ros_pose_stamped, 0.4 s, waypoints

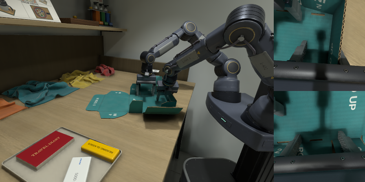R 558 -158 15, 0 0 -100, 100 2 0, 86. L 456 -93 17, 3 -42 -91, -100 -4 -2, 56. Base. Camera 636 689 363, -3 -93 -36, -100 2 4
right_pose: {position: {x: 0.5579, y: -0.1582, z: 0.0148}, orientation: {x: 0.700, y: 0.714, z: 0.000, w: 0.000}}
right_gripper: {position: 0.0855}
left_pose: {position: {x: 0.4561, y: -0.0926, z: 0.0169}, orientation: {x: 0.701, y: -0.680, z: 0.164, w: 0.144}}
left_gripper: {position: 0.0562}
base: {forward: 0.0000, left: 0.0000, turn_left: 0.000}

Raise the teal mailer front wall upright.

right_pose: {position: {x: 0.5927, y: -0.1574, z: 0.0387}, orientation: {x: 0.699, y: 0.715, z: 0.000, w: 0.000}}
left_pose: {position: {x: 0.4564, y: -0.0924, z: 0.0075}, orientation: {x: 0.702, y: -0.679, z: 0.153, w: 0.149}}
left_gripper: {position: 0.0565}
base: {forward: 0.0001, left: 0.0001, turn_left: 0.000}
